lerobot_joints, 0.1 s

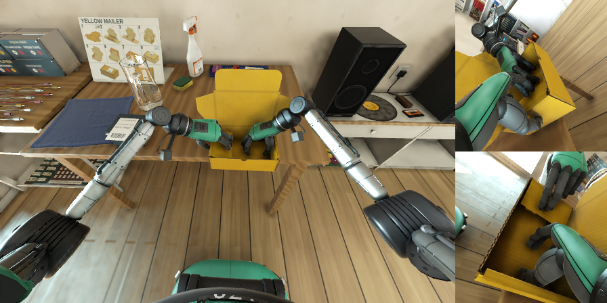R joints 48 22 -36 75 72 -81 -57, 531 -81 767, -7 1 -100, 10 100 0, 44, tips 15 16 124, 24 75 125, 6 77 124, -10 41 61, -21 40 55. L joints 34 29 -28 98 73 -68 -64, 515 63 808, 26 -20 -94, -3 98 -22, 50, tips 15 -18 124, 24 -84 125, 6 -81 125, -9 -41 65, -21 -39 59. Torso joints 219. Base. Head 3 43. Camera 145 5 1261, 61 4 -79, 5 -100 -1
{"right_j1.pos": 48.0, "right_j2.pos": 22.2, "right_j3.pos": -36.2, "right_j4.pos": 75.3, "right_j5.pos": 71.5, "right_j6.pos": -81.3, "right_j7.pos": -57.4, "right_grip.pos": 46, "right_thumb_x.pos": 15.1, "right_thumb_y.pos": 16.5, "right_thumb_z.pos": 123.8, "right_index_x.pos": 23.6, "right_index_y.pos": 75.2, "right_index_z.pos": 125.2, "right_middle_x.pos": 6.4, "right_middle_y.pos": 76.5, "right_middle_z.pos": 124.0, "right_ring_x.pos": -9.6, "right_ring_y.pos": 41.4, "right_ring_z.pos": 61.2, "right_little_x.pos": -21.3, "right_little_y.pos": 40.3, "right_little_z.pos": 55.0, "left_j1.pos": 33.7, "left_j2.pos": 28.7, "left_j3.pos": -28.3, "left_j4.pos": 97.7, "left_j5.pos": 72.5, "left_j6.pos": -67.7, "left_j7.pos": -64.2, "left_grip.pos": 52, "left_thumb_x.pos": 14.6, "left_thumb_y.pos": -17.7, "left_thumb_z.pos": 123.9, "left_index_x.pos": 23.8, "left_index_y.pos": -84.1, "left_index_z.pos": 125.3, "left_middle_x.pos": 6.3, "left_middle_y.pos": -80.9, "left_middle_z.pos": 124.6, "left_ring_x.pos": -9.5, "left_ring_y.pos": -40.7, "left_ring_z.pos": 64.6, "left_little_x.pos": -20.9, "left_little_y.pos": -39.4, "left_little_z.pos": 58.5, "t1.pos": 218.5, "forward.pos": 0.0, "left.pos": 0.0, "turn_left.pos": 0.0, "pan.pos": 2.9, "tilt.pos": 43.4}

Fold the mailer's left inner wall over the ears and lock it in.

{"right_j1.pos": 47.6, "right_j2.pos": 21.8, "right_j3.pos": -36.3, "right_j4.pos": 73.4, "right_j5.pos": 71.7, "right_j6.pos": -80.8, "right_j7.pos": -58.8, "right_grip.pos": 31, "right_thumb_x.pos": 15.1, "right_thumb_y.pos": 21.0, "right_thumb_z.pos": 123.8, "right_index_x.pos": 23.6, "right_index_y.pos": 74.9, "right_index_z.pos": 125.2, "right_middle_x.pos": 6.4, "right_middle_y.pos": 75.6, "right_middle_z.pos": 125.0, "right_ring_x.pos": -9.7, "right_ring_y.pos": 41.0, "right_ring_z.pos": 61.6, "right_little_x.pos": -21.0, "right_little_y.pos": 40.3, "right_little_z.pos": 55.3, "left_j1.pos": 35.3, "left_j2.pos": 28.5, "left_j3.pos": -30.4, "left_j4.pos": 97.5, "left_j5.pos": 69.3, "left_j6.pos": -68.7, "left_j7.pos": -62.3, "left_grip.pos": 34, "left_thumb_x.pos": 15.7, "left_thumb_y.pos": -23.2, "left_thumb_z.pos": 123.3, "left_index_x.pos": 23.7, "left_index_y.pos": -82.1, "left_index_z.pos": 125.3, "left_middle_x.pos": 6.3, "left_middle_y.pos": -78.3, "left_middle_z.pos": 124.2, "left_ring_x.pos": -9.5, "left_ring_y.pos": -40.7, "left_ring_z.pos": 64.4, "left_little_x.pos": -20.8, "left_little_y.pos": -39.4, "left_little_z.pos": 57.5, "t1.pos": 217.7, "forward.pos": 0.1, "left.pos": 0.0, "turn_left.pos": 0.0, "pan.pos": 2.9, "tilt.pos": 43.4}
